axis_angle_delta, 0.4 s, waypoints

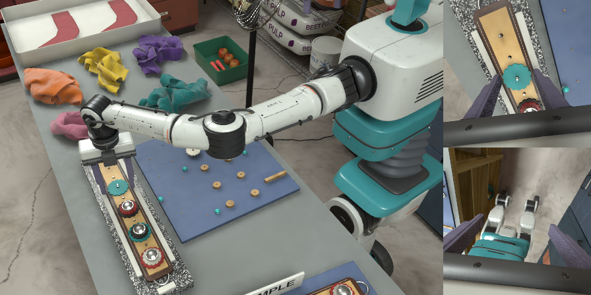R 425 -85 280, -29 12 -95, -2 -99 -12, 128. L 293 733 50, 0 0 -100, -29 -96 0, 65. Base. Camera -466 908 923, 59 -40 -71, -56 -83 0

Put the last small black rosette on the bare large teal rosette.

right position: 0.0 0.0 0.0
left position: 0.4 -1.2 3.3; rotation: 0.00 -0.01 1.00 2.4
base: 0.0 0.0 0.0
